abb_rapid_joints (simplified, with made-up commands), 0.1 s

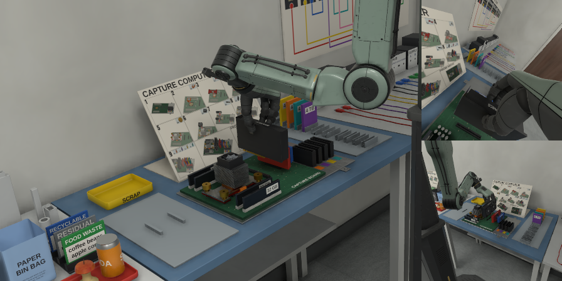R joints -24 -2 107 -43 -109 103, 466 14 968, 15 -6 -99, 2 -100 6, 30, tips 19 31 148, 31 80 150, 8 81 150, -13 52 68. Torso joints 828. Base. Camera -603 1010 1493, 74 -57 -36, -64 -76 -11
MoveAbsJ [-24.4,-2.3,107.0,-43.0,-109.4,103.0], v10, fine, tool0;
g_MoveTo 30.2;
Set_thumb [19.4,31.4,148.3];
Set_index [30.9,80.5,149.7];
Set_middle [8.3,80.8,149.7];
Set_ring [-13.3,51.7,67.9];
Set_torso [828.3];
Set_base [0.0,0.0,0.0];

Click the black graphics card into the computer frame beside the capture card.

MoveAbsJ [-24.4,-2.4,102.3,-41.2,-106.3,106.6], v300, fine, tool0;
g_MoveTo 15.2;
Set_thumb [21.3,55.6,140.8];
Set_index [29.1,66.5,145.7];
Set_middle [7.2,68.8,145.1];
Set_ring [-13.3,51.8,67.9];
Set_base [-0.1,0.0,0.0];
